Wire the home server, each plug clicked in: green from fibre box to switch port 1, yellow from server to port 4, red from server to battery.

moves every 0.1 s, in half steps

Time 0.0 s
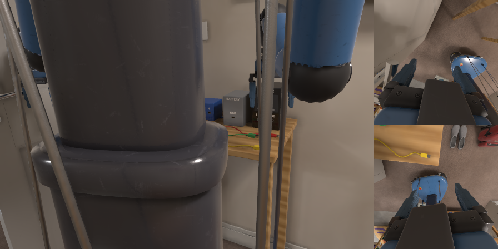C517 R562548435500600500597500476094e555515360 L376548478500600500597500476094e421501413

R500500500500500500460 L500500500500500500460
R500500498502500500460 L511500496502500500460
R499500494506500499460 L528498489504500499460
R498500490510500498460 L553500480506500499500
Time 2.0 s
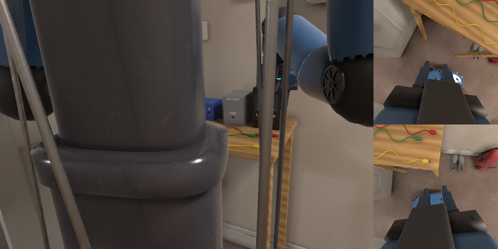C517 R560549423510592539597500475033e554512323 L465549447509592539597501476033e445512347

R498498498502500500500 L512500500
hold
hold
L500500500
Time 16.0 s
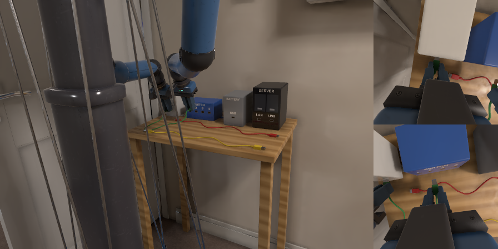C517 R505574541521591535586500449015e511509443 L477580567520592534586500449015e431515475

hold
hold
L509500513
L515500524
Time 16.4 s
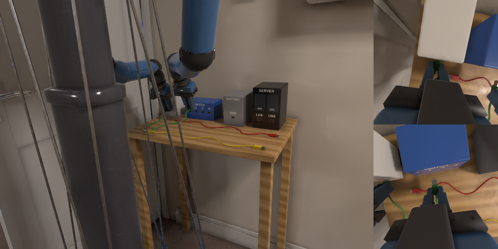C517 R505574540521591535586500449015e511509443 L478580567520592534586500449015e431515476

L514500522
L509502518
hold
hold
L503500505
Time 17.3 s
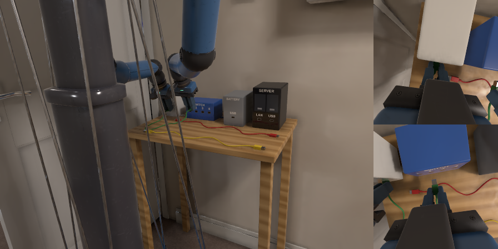C517 R506574541521591535586499449015e511509443 L478580568521591535586500449015e431515476

hold
hold
L499498498500500500518
L500498500
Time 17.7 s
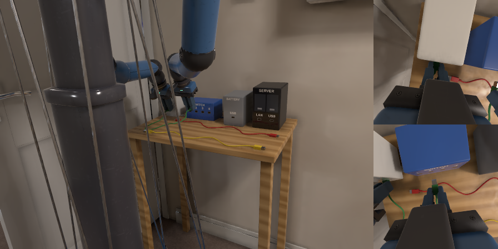C517 R505574541521591535586500449015e511509443 L478580568521591535586500449015e431515476

hold
hold
hold
R498502501 L500498500
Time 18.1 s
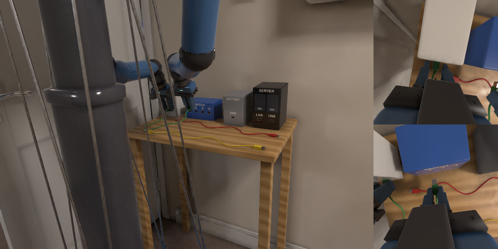C517 R505574541521591535586500449015e511509443 L478580568521591535586500449033e431515476

R491508509 L495482494
R482516521 L484466486
R475522529 L463458485
R474524532 L444458488
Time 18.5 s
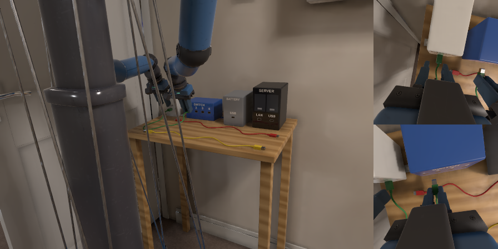C517 R501578546522591535586499448015e509506449 L472572566521591535586500449033e429515472

R483518532 L448466491
R492510527 L463478494
R501504520501500502500 L481488499
R507500514 L496496500
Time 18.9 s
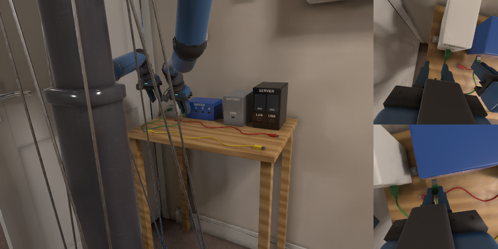C517 R500580551521591535586500449015e506502457 L465568564521591535586500449033e427516468

R511498512
R511500512
R507500510
hold
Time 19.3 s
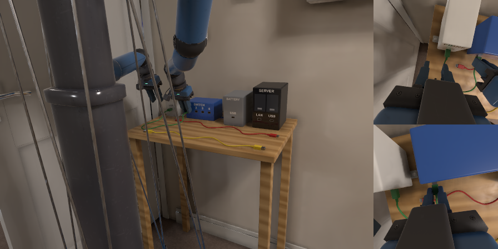C517 R501580553521591535586500449015e507500459 L465568564521591535586500449033e427516468

hold
hold
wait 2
L501500502
hold
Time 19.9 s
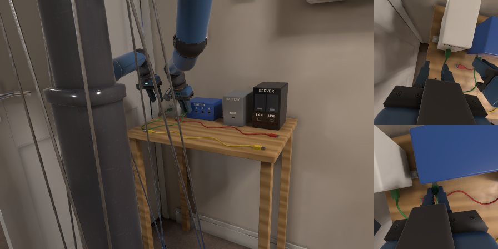C517 R501580553521591535586500449015e507500459 L465568564521591535586500449033e427516468

hold
R510502515
R515502524
R514502522
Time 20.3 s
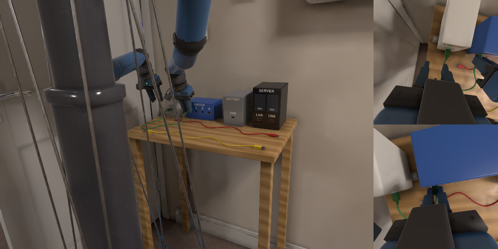C517 R502580554521592534586500449015e507499462 L465568564521591535586500449033e427516468

hold
R510502515
hold
R509502513
R504500507
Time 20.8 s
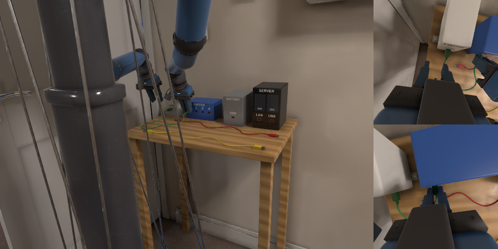C517 R502580554521592534586500449014e507498462 L465568564521591535586500449033e427516468

R499500498
R498500496
hold
hold
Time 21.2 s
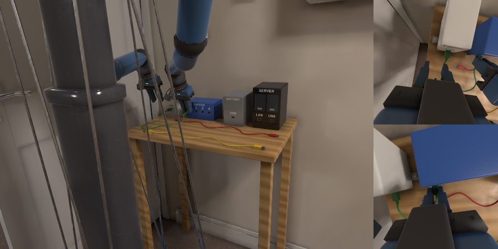C517 R502580554521591535586500449014e507500460 L466568565521591535586500449033e427516469

hold
hold
R500500500500500500518
hold
R501500502
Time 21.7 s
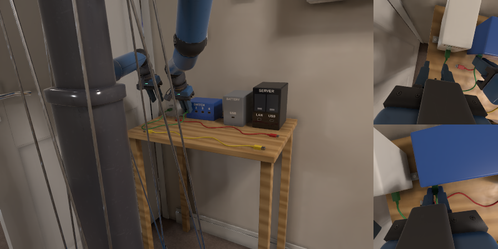C517 R502580554521591535586500449017e507500460 L466568565521591535586500449033e427516468

hold
hold
R499496498
R495482491
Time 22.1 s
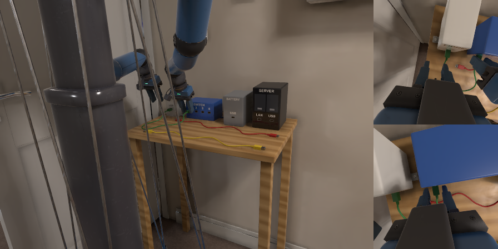C517 R502580554521591535586500449032e507500460 L466568565521591535586500449033e427516468

R492466480 L499500498500498500500
R487452462500504500500 L499500489500488500500
R489450440500510500500 L497500477500476500500
R516468419500526500500 L495502464500466500500
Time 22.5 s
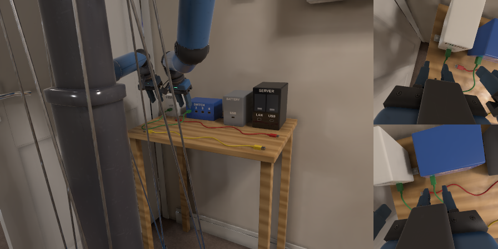C517 R499571546522591535584500446032e508506449 L465569562517591537590500457033e427516466

R548488405500542500500 L495504455500458500500
R565500400499550498500 L496506453500452500500
R572506399497554499500 L494506454500452500500
R573508401500554500500 L494506454500452500500
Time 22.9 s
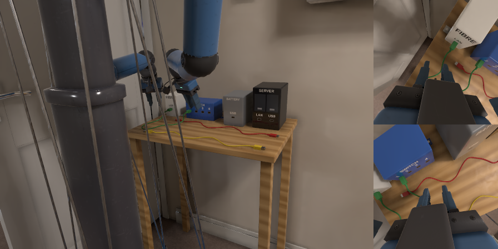C517 R512570525532591525560500420032e513513433 L464570552503591541600500491033e423515459

R571506402500554500500 L494506454500452500500
R570506400499552498500 L493506452499452498500
R568506401499552498500 L492506450499452498500
R566508402500552500500 L493504452500452500500
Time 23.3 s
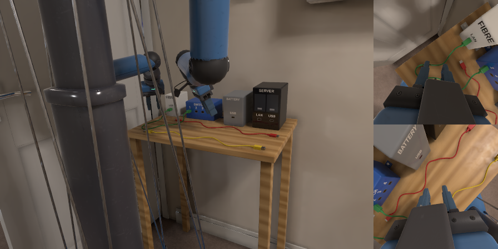C517 R527571503539591510524501403032e517515418 L463571541489591539596500527033e419515456

R565506405500550500500 L493504452500452500500
R564506406497550499500 L495506451500452500500
R562506407497550499500 L494506449498450501500
R562506407499550498500 L494506449497452499500
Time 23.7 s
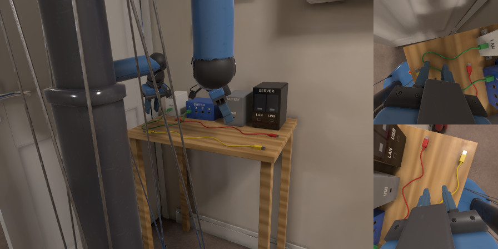C517 R542572482540592494486500401032e519516405 L461572530475591533579500561033e417515457

R560506408499550498500 L494506449500452500500
R557504414499546498500 L494506449500452500500
R551504421499540498500 L496506453500454500500
R538504439500530500500 L498504461500464500500
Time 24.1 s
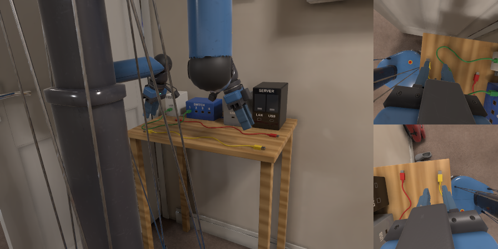C517 R555573463536591481453500412032e516515396 L460573519465591522553500585033e417515459

R525504462500520500500 L500502473499474498500
R512500485499510498500 L500502487497486499500
R503500496
R500500500 L500500500500500500500
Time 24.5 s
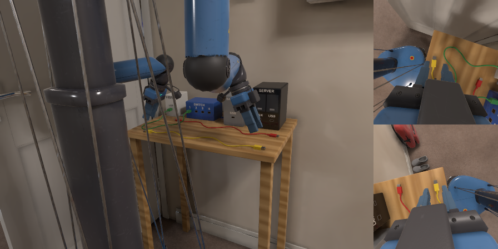C517 R558574458534591478444500417032e514514395 L460574515463591517542500591033e417515459

hold
R500502500500502500500 L500502500
R501518502500504500500 L500518500500496500500
R501536502500508500500 L501538497500492500500
